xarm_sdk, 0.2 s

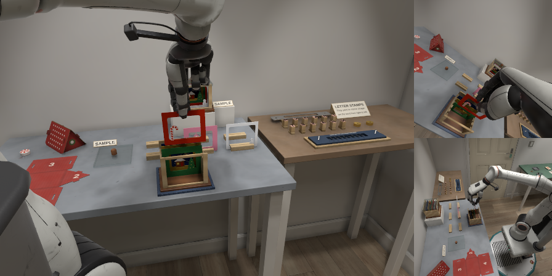R 447 -190 213, 5 -1 -100, 100 2 5, 0, tips 21 57 176, 34 75 178, 9 74 178, -15 61 79, -31 60 72. Base. Camera -224 -147 450, 89 -14 -43, -16 -99 -2
arm.set_servo_cartesian([447.4, -189.5, 213.0, 176.9, 0.6, 91.3])
arm.set_gripper_position(0)
arm.move_thumb(21.2, 56.7, 176.3)
arm.move_index(33.6, 75.3, 177.9)
arm.move_middle(8.8, 74.5, 177.7)
arm.move_ring(-14.7, 60.9, 79.1)
arm.move_little(-31.3, 59.7, 71.8)
base.move(0.0, 0.0, 0.0)

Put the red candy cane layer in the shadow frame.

arm.set_servo_cartesian([438.0, -181.5, 212.8, 177.8, 0.0, 91.6])
arm.move_thumb(22.2, 67.2, 173.0)
arm.move_index(32.5, 70.5, 176.2)
arm.move_middle(8.1, 69.1, 175.4)
arm.move_ring(-15.1, 61.4, 78.8)
arm.move_little(-30.6, 59.6, 71.7)
base.move(0.1, 0.0, 0.0)
